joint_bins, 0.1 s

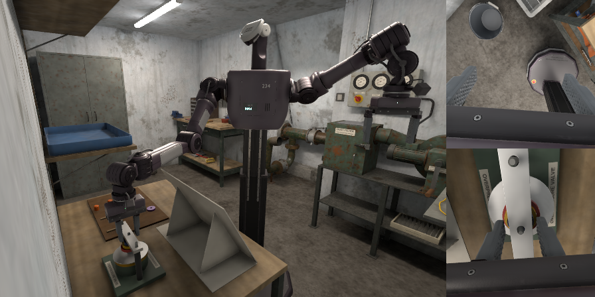R joints 38 12 15 50 -2 -90 118, 610 -410 951, -1 0 -100, 70 -71 -1, 40. L joints 142 49 -141 89 -84 32 117, 499 376 1266, 0 0 -100, 0 -100 0, 110. Torso joints 901. Base. Camera 1223 -33 1410, -96 -11 -25, -12 99 0

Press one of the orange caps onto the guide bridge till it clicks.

126 128 128 136 127 124 126 92 128 128 128 128 128 128 128 255 128 128 128 128
